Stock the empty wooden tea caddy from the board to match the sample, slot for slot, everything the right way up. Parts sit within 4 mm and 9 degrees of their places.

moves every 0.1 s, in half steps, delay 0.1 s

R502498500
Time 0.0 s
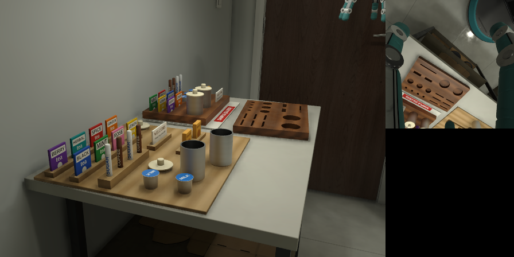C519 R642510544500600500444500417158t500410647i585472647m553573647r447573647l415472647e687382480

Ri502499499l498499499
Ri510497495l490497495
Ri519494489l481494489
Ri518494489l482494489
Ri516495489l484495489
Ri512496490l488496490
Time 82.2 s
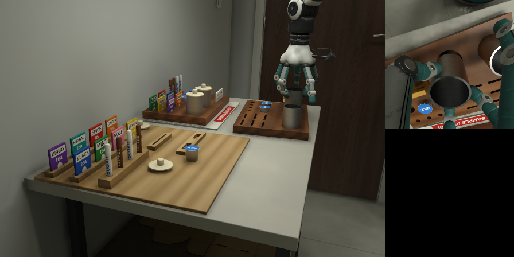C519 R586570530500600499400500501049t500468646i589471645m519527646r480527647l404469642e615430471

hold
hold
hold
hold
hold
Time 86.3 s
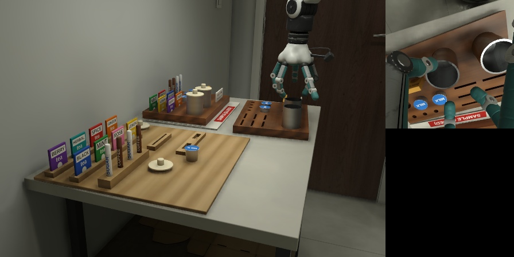C519 R581566525499600502400499499060t500463646i611464631m523532646r477531647l387464630e613425464

R414488416500482500500t500503500m498497500r503496500
R411490412498480500500m498497500
R409494413498478500500t500501500m500499500r501498499
R409496411498476500500t500505498i501500499m497496499r503495498l500499500
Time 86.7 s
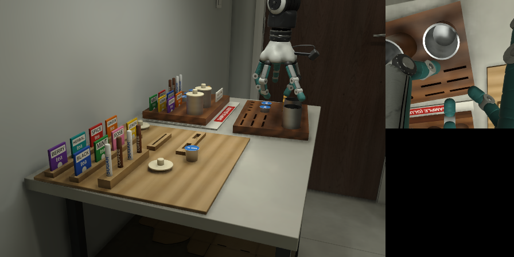C519 R562563507500600501401500485052t500466646i610464631m520528646r480527647l389464631e605424455

R409498411498474500500t500501500i502499498m499499500r501499500l498499498
R409498413498474500500t500503499m499498499r502498499l499499499
R409500413498474502500t500505499i499500500m497496499r503496499l502501501
R409502413498474502500t500499501i503499497m500500501r499501501l499500499
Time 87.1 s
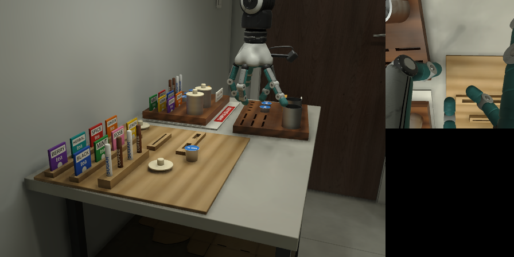C519 R541563488500600501406501466047t500469646i611464631m519526646r482525646l388463630e596425447

R407506413498476500500
R409512413498478500500i504499496
R411520414498480502500i504499496
R416528420500482502500t500499500
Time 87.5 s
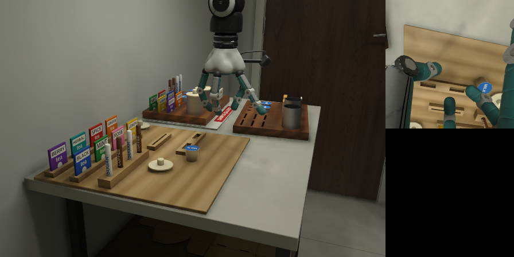C519 R521565468501600500414501450048t500468647i610464631m519526647r481526647l387463629e585430440

R429540433500486502500i502499498
R448548450498492502500i502499498
R472544472498496502500
R489536491i503499497
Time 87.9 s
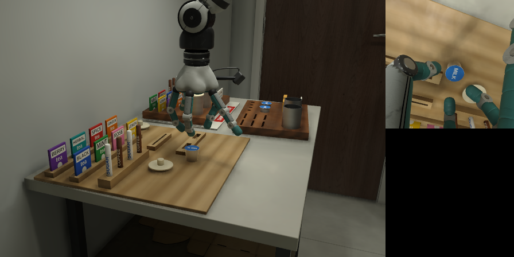C519 R506575454500600500418501442049t500467647i610464632m519526647r481526647l387463629e574439436

R500520498
hold
R502498502500500500500i503499497
R502498502
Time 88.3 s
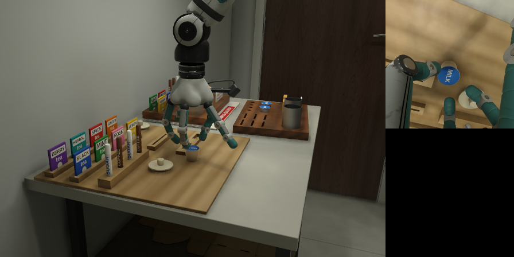C519 R505579454500600500419500442049t500467647i611464631m519526647r481526647l387463629e573441436

R502502502t500502500i502500498m499498500r502498500
R504518502t500505500m497496500r503496500
R506534502
R504530502t500505500m497496500r503495500
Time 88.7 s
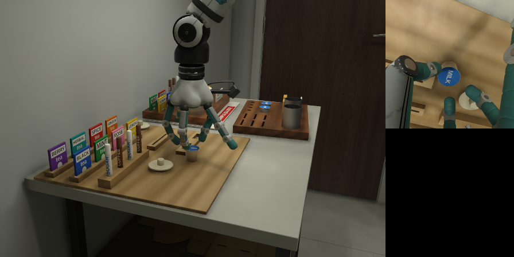C519 R506582454500600500419500442044t500470647i610464632m518524647r482524647l387463629e571444436

R502518502t500505500i503499497m497496500r503495500
Rt500505500m497496500r504495500
R502500500t500505500m497496500r504495500
Rt500505500m497496500r504495500
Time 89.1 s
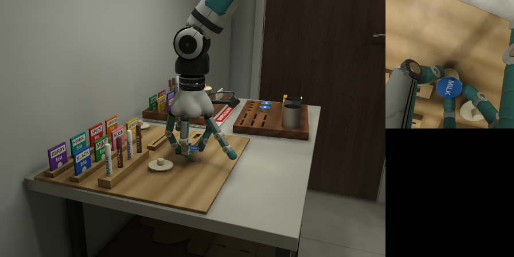C519 R506586454500600500419500442032t500476647i610465632m515520647r486519647l387463629e570445437

Rt500503500m497496500r504495500
Rt500501500m499499500r502498499
Rt500505498i502499498m498497498r503496497l502500501
Rt500508495i499500501m496495496r504494495l506502505
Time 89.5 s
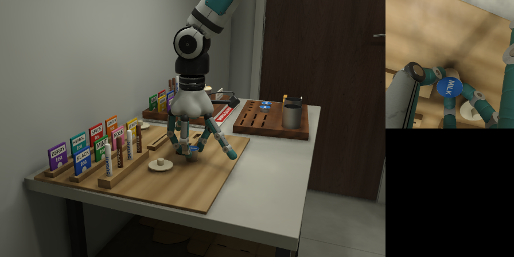C519 R506585454500600500419500442028t500477648i610465632m513518648r488517648l387463629e570445437

Rt500508496i495501504r504494496
Ri493502506l506502505
Ri493502506l506502505
Ri494502505l506502505
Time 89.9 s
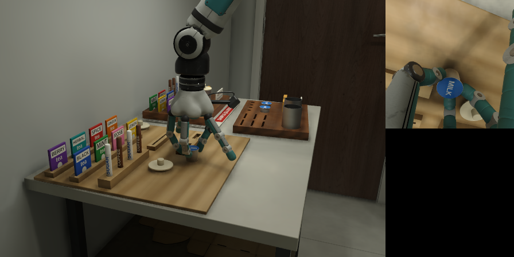C519 R506586454500600500419500442027t500478647i605466636m513517646r488517647l393465634e570445437

Rt500506497m497497498l506502504
R504498502t500505498i499500500m498498499r503496498l506502504
R504498504i502500499l506502504
Ri502499498l505502503
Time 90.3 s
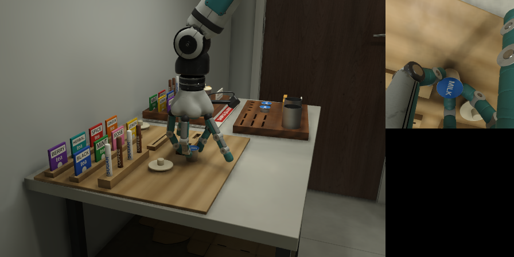C519 R506586454500600500419500442027t500478647i600467640m513518646r488517647l400468639e570445437

Ri499500500l503501502
hold
Ri497501502
R504486504i496502502m497497499r502495498
R507468510500502500500i496502503m497496498
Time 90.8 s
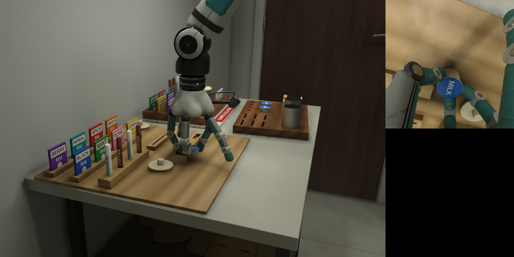C519 R506585454500600500419500442027t500478647i599467640m513518647r488517647l404469642e571445437

R518454529500506500500i496501502l501500500
R534452558500514500500t500506497r503495497
R548458583500522500500l501500501
R557468596500528500500
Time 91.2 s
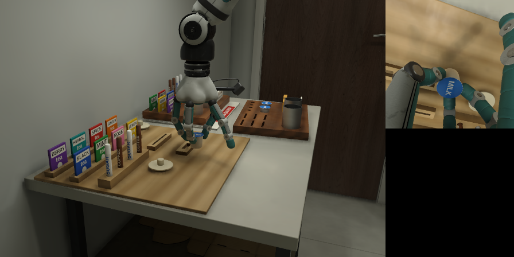C519 R511576463500600500414500448027t500478647i595469642m513517647r487517647l405469642e578438441

R562478602500534500500
R562484602500538500500
R560488604500542500500i499501501
R560490604500544498500i498501501
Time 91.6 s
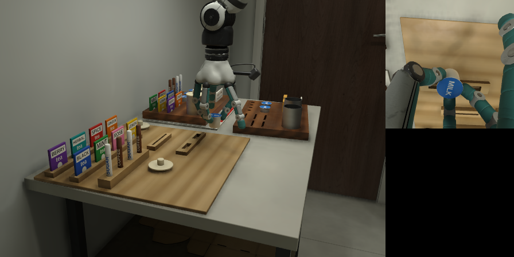C519 R524572485500600500404499473027t500478646i595469642m513517647r487517647l405469643e586435452

R562492604500546498500r504495498
R562496604502548500500t500507497i497501501m497496498
R562498604502548500500i498501501
R562498602500548500500i498501501r504494497l501501500
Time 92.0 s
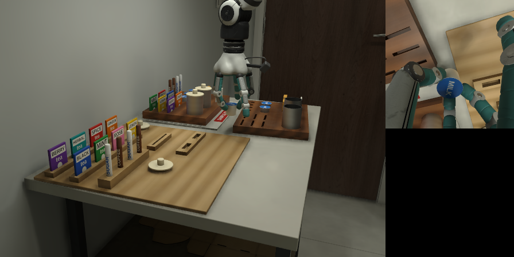C519 R537571508500600500400500508027t500478646i592470644m513518647r488517647l405469643e592436462

R562498602500550500500t500505498i500500501m498497498r503495497
R560498604502550500500i502499499l499500499
R560498602502546498500i504499498r502495498
R562498602502544498500i504499498
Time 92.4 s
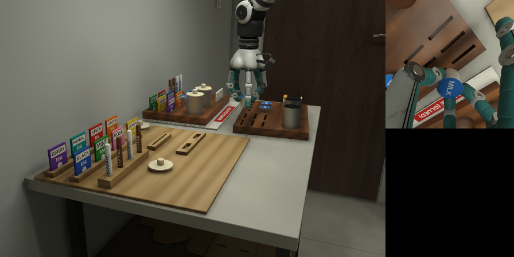C519 R550571531500600499411500545027t500478647i592470644m513518646r488517647l406470643e598441473

R562498602502544500500
R560498602500542500500
R560498602500536500500
R560500600502532500500i501500499l499499499
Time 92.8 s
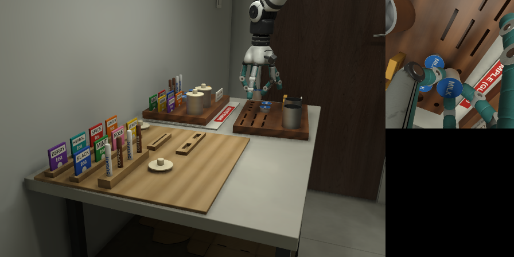C519 R564571554500600499430501571027t500478647i596469642m513518646r487517647l405469642e605449484

R553510586502526500500
R541526569502518500500
R527534544502512500500t500506497i499500500m497496498r504495497l501500500
R513534519i497500501r504494497l502501501
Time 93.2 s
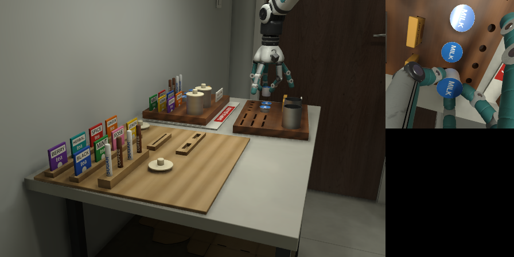C519 R574575572500600499443501582027t500478647i597469641m513518646r487517647l404469641e609461493

R504524504t500507497i496501502l503501502
Ri496501502l503501502
Ri497501502l503501502
hold
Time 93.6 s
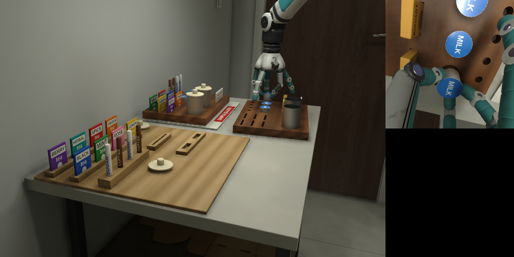C519 R575579574500600500444500583027t500478646i593470643m513518646r488517647l407470643e609463494

hold
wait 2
R500498494
hold
hold
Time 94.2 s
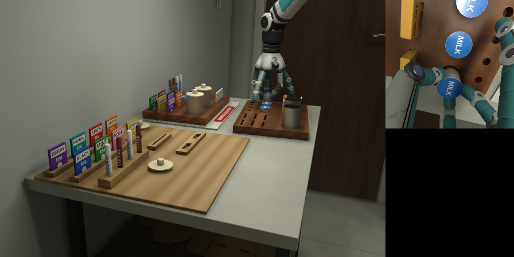C519 R575580573500600500444500583027t500478646i591470644m513518646r488517647l409470644e608463494

hold
R502498498502500500500
R502500500506500498500
R500504500506500496500
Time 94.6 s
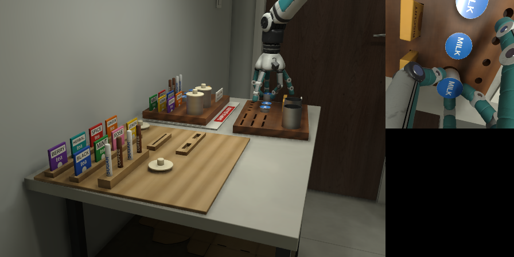C519 R575580574501600502444499583027t500478646i591470644m513518646r488517647l409470644e608462493

R500506498504500498500
R502510498
R504510498
R502508498
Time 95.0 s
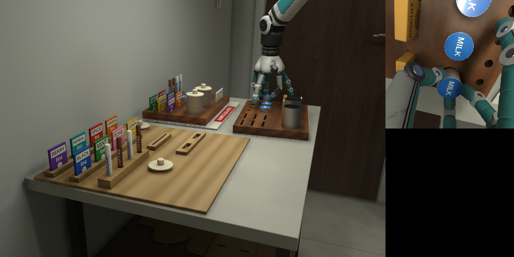C519 R575582574502600503444498583027t500478646i591470644m513518646r488517647l409470644e608463494

R502508496
R502508496
R502508498
R500504500
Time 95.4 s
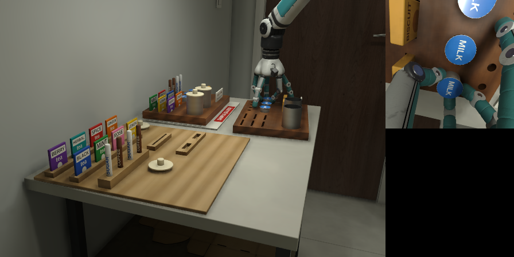C519 R575585574502600503444498583027t500478646i591470644m513518646r488517647l409470644e607465494

hold
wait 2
R502498498t500504498m498498499r502496498
Rt500501500m500499500r500499500
Rt500499500m500501500r500501500
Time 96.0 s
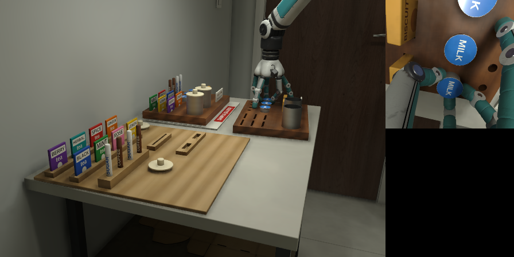C519 R575585574502600503444498583027t500478646i591470644m513518647r487517647l409470644e607465494

R502496496m501501500r500501500
Rt500499500r499501500
R500492498t500499500m501501500
R500476498t500495500m503503500r497503500
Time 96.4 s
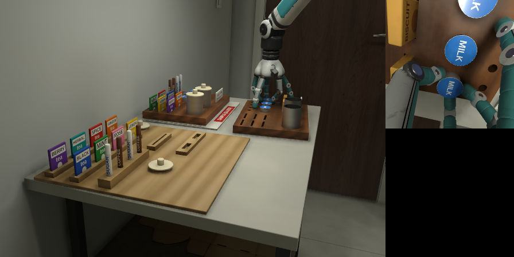C519 R575585574502600503444498583031t500476647i591470644m514519647r486519648l409470644e607465494

R500462498t500493500i510497494m504505500r495506499l490497494
R502470498i515495491r496505499l485495491
Rt500497500i516495490l485495490
Ri513496490l488496491
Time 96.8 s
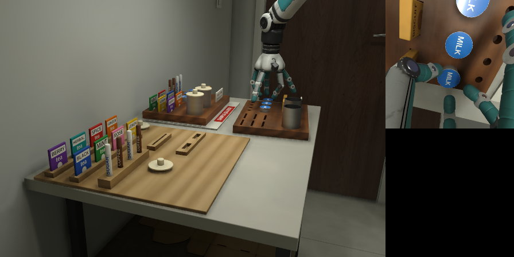C519 R575580574502600503444498583043t500470647i604466637m518524647r483524647l396466637e608461493

Rl492498493
R498496496t500502500i505498495m498499500r501499500l494498494
R489486485t500506500m496496500r504496500
R476476470500496500500t500509500m494493500r506493500
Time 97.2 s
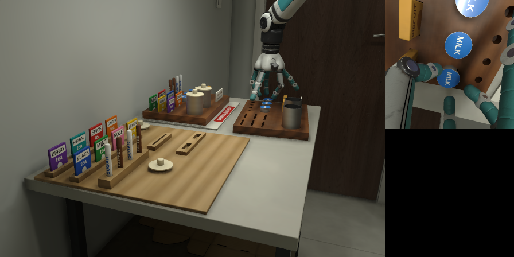C519 R574579573502600503444498583041t500472647i609464633m517523647r483523647l389464630e607460492

R456472449500492500500t500511500m494491500r507491500
R439474432500490500500t500504498i502499498m498497498r502497498l500500501
R428478421500486500500t500501500i503499497m499499500r501499500l499500500
R424480415498484500500t500502500m499498500r501498500
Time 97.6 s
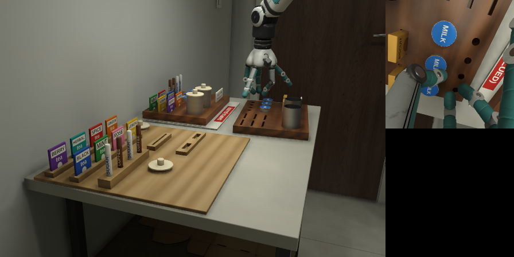C519 R561574559502600504438498578025t500480646i610464632m512517646r488517646l387463629e602452485

R421482412498482500500t500503500i502500498m499498500r501498500l501501501
R421482414498480500500t500506498i500501500m497495498r503495498l503501503
R421482414498482502500t500501500i503499497m499498500r501498500l501500500
R421484414498482502500t500502499i503499497m499499499r501499499
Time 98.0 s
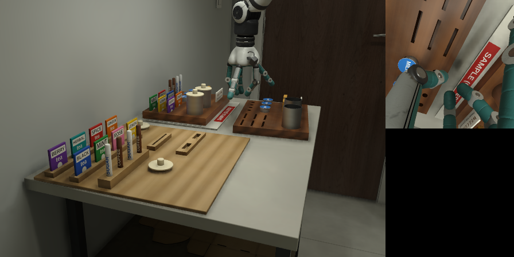C519 R543570540501600503428499569017t500484645i608465633m510514646r490514646l388464630e594446475

R426486419498484500500t500498501m500501501r499501501l499500499
R434490427498488500500t500499501i504499496m500500501r500500501
R448490444498492502500m500500501l498499498
R463492459l496499496
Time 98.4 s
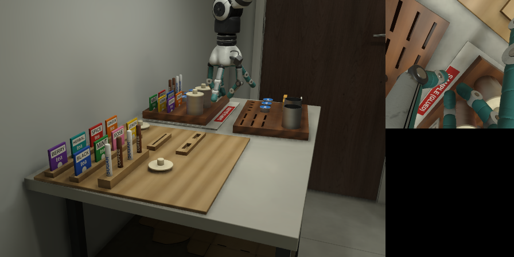C519 R529568525501600502421499562019t500482647i610465632m510514647r489514647l390464632e588444467

R482496477500498500500i502499498
R495498492
hold
Ri504499496
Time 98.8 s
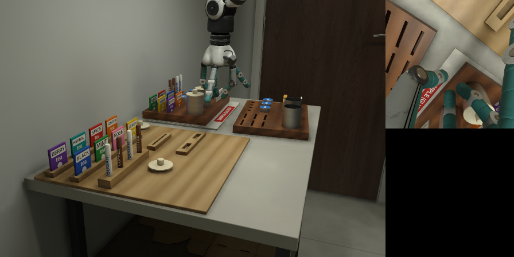C519 R526568522501600502421499561019t500482647i609464632m510514647r490514647l389464631e587444466

hold
hold
hold
R504498502
hold
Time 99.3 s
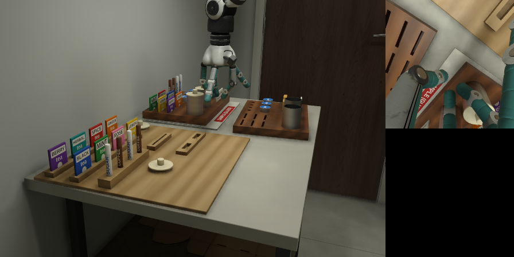C519 R526568522501600502421499561019t500482647i610465632m510514647r490514647l389464631e587444466

hold
hold
B501504500
B504515500
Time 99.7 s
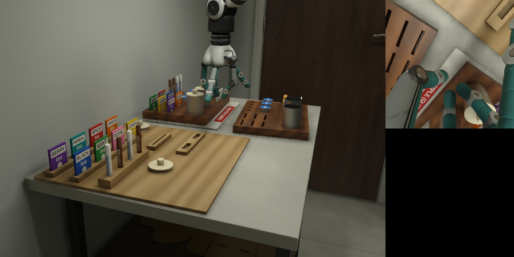C519 R526568522501600502421499561019t500482647i610465632m510514647r490514647l389464631e587444466

B508530499
B512543499
B514550499
B514549499
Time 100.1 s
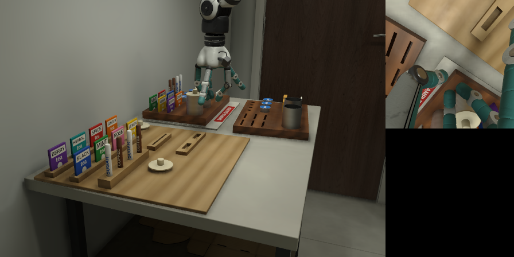C519 R518568510501600502421499561019t500482647i610465632m510514647r490514647l389464631e576444451

B511541499
B507527499
B503511499
hold
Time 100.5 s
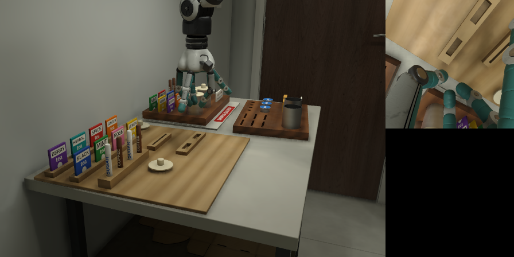C519 R508567497501600502421499561019t500482647i610465632m510514647r490514647l389464631e569444441

hold
hold
hold
hold
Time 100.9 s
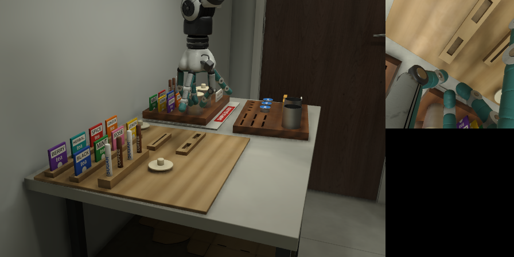C519 R509568498501600502421499561019t500482647i610465632m510514647r490514647l389464631e569444441

hold
hold
hold
R483496483500498500500
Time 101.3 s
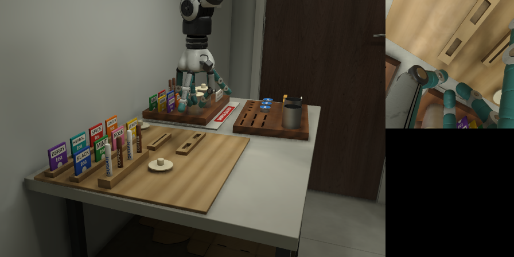C519 R509568498501600502421499561019t500482647i610465632m510514647r490514647l389464631e569444441

R461496465500496500500
R438496444500492500500
R423496430500488500500
R412496420498484500500
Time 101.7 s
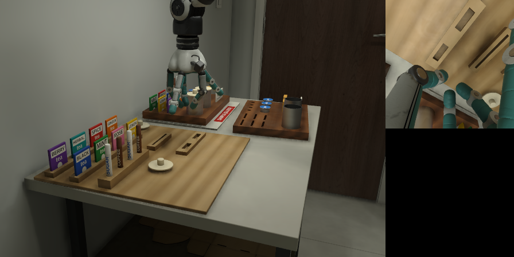C519 R498567489501600502418500558019t500482647i610465632m510514647r490514647l389464631e563446436

R408498417498482502500
R406500417498482502500
R406500417498482500500
R406500417498482500500
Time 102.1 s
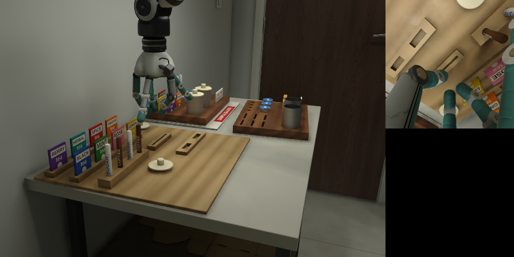C519 R477567471501600501411500546019t500482647i610465632m510514647r490514647l389464631e553453428

R408502419498484502500
R418506428498486502500
R433508441500490502500
R457512461500494502500
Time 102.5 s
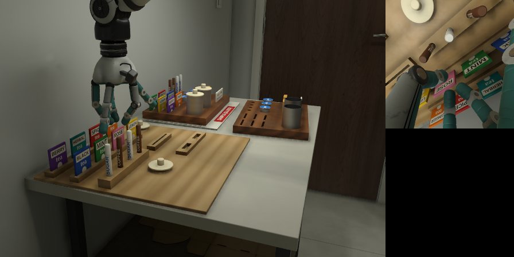C519 R458569454501600500407501536019t500482647i610465632m510514647r490514647l389464631e544465421

R476516478
R491510491
hold
R502498502
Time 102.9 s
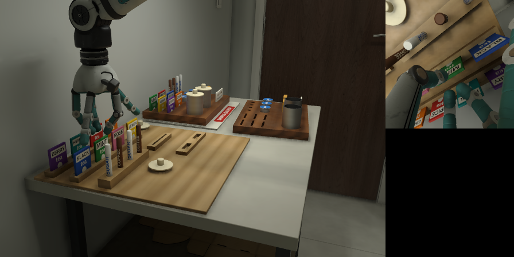C519 R452571449500600500406500534019t500482647i610465632m510514647r490514647l389464631e542469419

hold
R502502502t500502500i503499497m499498500r502498500l498499498
R502516502500498500500t500505500m497496500r503495500
R504530500t500505500m497496500r503495500
